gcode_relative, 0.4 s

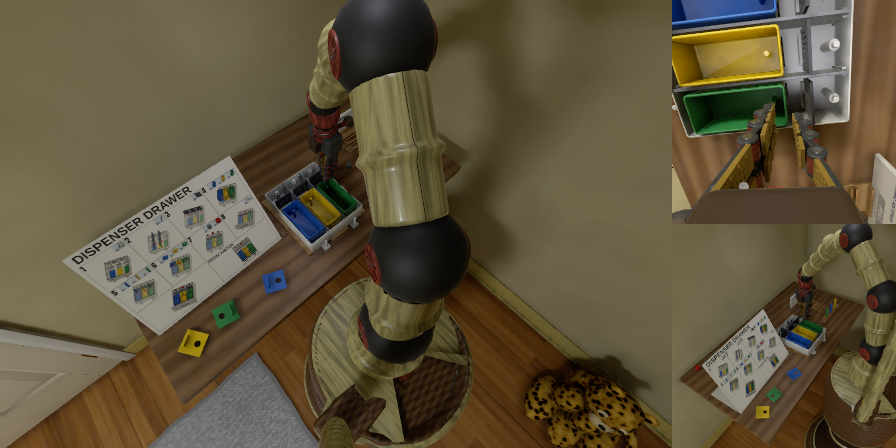R 501 -233 103, 1 1 -100, 100 -6 1, 20. Base. Camera 26 146 857, 36 -32 -87, -66 -75 0

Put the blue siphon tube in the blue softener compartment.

G91 G1 X-27.0 Y-84.6 Z18.6 A-0.3 B0.1 C-25.9 S28.0
